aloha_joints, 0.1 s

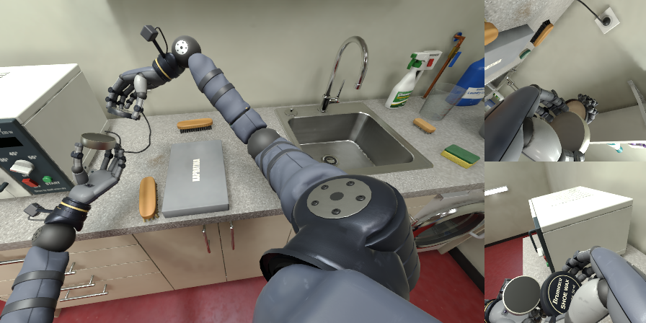R joints 56 39 -13 76 84 -82 19, 641 -270 285, -7 74 -67, 99 15 7, 72, tips 15 1 125, 21 87 125, 4 90 125, -13 85 122, -28 85 109. L joints 44 -4 -43 55 148 -42 66, 629 -169 234, 13 -49 86, -23 83 51, 63, tips 15 -7 125, 21 -83 126, 4 -87 125, -13 -82 121, -28 -82 109. Torso joints 761. Camera 100 -66 566, 43 -58 -69, -80 -60 0
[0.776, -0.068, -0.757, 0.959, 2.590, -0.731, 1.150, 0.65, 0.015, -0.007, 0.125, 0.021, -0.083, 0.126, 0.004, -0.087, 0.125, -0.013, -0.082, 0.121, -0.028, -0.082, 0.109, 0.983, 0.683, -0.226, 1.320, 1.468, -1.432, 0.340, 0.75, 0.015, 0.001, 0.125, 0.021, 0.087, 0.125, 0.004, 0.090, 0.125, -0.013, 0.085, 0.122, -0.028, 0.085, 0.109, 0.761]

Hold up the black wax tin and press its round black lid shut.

[0.792, -0.075, -0.776, 0.933, 2.639, -0.742, 1.152, 0.50, 0.015, -0.029, 0.123, 0.020, -0.071, 0.125, 0.004, -0.078, 0.125, -0.012, -0.079, 0.121, -0.028, -0.082, 0.109, 0.993, 0.675, -0.234, 1.309, 1.462, -1.429, 0.338, 0.60, 0.015, 0.024, 0.124, 0.021, 0.077, 0.125, 0.004, 0.081, 0.124, -0.013, 0.082, 0.122, -0.028, 0.085, 0.109, 0.760]
